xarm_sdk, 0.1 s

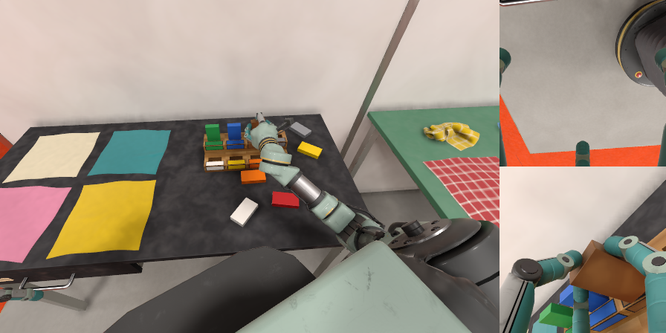R 627 -361 978, 93 -32 -16, -18 -4 -98, 36, tips 0 -9 146, 30 16 150, -31 15 149. L 378 379 951, 0 0 -100, 0 -100 0, 142, tips 0 82 147, 71 -41 147, -71 -41 147. Base. Head -28 49. Camera 94 -36 1449, 58 -32 -75, -48 -88 0
right.set_servo_cartesian([627.1, -361.4, 978.3, -99.1, -5.5, -108.2])
right.set_gripper_position(215)
right.move_thumb(0.0, -9.4, 146.5)
right.move_index(30.5, 15.6, 149.6)
right.move_middle(-30.9, 15.3, 148.7)
left.set_servo_cartesian([378.2, 379.3, 950.9, 179.7, -0.1, 0.0])
left.set_gripper_position(850)
left.move_thumb(0.0, 82.0, 146.6)
left.move_index(71.1, -41.0, 146.5)
left.move_middle(-71.1, -41.1, 146.5)
base.move(0.0, 0.0, 0.0)
head.move(-28.5, 48.7)

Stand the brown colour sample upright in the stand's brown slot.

right.set_servo_cartesian([648.1, -366.7, 971.0, -94.5, -1.2, -113.0])
right.set_gripper_position(126)
right.move_thumb(0.0, -7.3, 145.5)
right.move_index(20.1, 12.4, 147.3)
right.move_middle(-20.6, 12.5, 146.2)
left.set_servo_cartesian([378.2, 379.3, 951.0, 179.8, -0.1, 0.0])
